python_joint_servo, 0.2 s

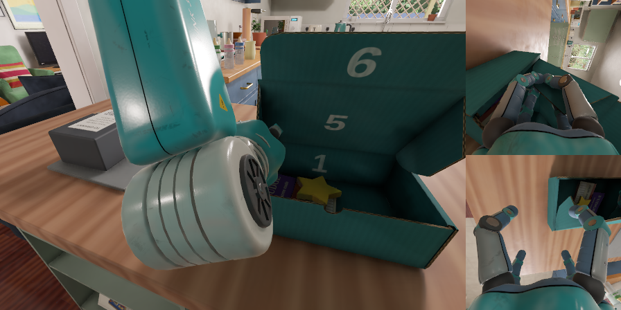R joints 78 56 -63 96 100 -87 7, 476 -198 1050, -4 20 -98, 67 74 12, 101, tips 0 -57 123, 57 0 123, 0 58 123, -56 0 123. L joints 98 13 -126 119 22 -104 20, 449 93 949, 95 6 -29, 16 74 65, 2, tips 0 7 123, 7 0 122, 0 -8 124, -7 0 122. Torso joints 489. Base. Head 20 31. Camera 161 31 1106, 80 29 -52, 34 -94 0
right.servo_j([1.357, 0.985, -1.100, 1.675, 1.751, -1.524, 0.123])
right.gripper.move(0.101)
right.move_thumb(0.000, -0.057, 0.123)
right.move_index(0.057, 0.000, 0.123)
right.move_middle(0.000, 0.058, 0.123)
right.move_ring(-0.056, 0.000, 0.123)
left.servo_j([1.715, 0.235, -2.205, 2.081, 0.377, -1.820, 0.355])
left.gripper.move(0.002)
left.move_thumb(0.000, 0.007, 0.123)
left.move_index(0.007, 0.000, 0.122)
left.move_middle(0.000, -0.008, 0.124)
left.move_ring(-0.007, 0.000, 0.122)
torso.move(0.489)
base.move(0.000, 0.000, 0.000)
head.move(0.351, 0.548)

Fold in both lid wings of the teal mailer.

right.servo_j([1.495, 0.858, -1.114, 1.455, 1.759, -1.656, 0.083])
right.move_middle(0.000, 0.057, 0.123)
right.move_ring(-0.057, 0.000, 0.123)
left.servo_j([1.714, 0.240, -2.210, 2.083, 0.369, -1.813, 0.361])
left.gripper.move(0.000)
left.move_thumb(0.000, -0.013, 0.110)
left.move_index(-0.030, -0.003, 0.080)
left.move_middle(0.000, 0.022, 0.101)
left.move_ring(0.030, -0.002, 0.075)
